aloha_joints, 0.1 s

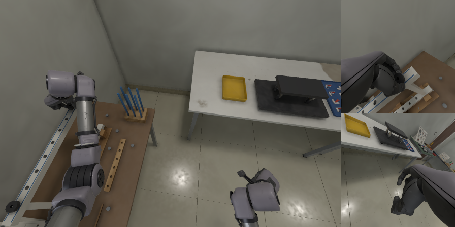R joints -29 5 131 -29 -87 66, 262 -379 205, 0 0 -100, 42 -91 0, 17, tips 15 24 109, 23 69 110, 5 44 74, -11 40 66, -27 37 60. L joints 46 3 68 -31 -96 58, 640 394 361, 0 -1 -100, -38 -93 1, 24, tips 15 -27 124, 22 -66 125, 5 -67 125, -11 -40 60, -27 -38 55. Torso joints 546. Base. Head -6 60. Camera 226 -7 923, 50 -6 -87, -11 -99 0
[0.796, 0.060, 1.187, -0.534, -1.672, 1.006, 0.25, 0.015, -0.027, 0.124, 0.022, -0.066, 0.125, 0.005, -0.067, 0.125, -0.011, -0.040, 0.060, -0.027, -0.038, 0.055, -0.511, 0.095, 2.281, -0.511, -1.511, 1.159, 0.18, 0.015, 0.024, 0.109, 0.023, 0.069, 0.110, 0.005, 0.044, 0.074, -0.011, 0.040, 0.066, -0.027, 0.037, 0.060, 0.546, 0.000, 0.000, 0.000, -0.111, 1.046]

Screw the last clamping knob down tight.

[0.694, 0.135, 1.407, -0.268, -1.567, 0.583, 0.09, 0.017, -0.055, 0.113, 0.021, -0.051, 0.121, 0.005, -0.053, 0.119, -0.011, -0.041, 0.057, -0.027, -0.039, 0.052, -0.511, 0.094, 2.280, -0.513, -1.509, 1.159, 0.18, 0.015, 0.024, 0.109, 0.023, 0.068, 0.110, 0.005, 0.044, 0.074, -0.011, 0.040, 0.066, -0.027, 0.037, 0.060, 0.546, 0.000, 0.000, 0.000, -0.111, 1.046]
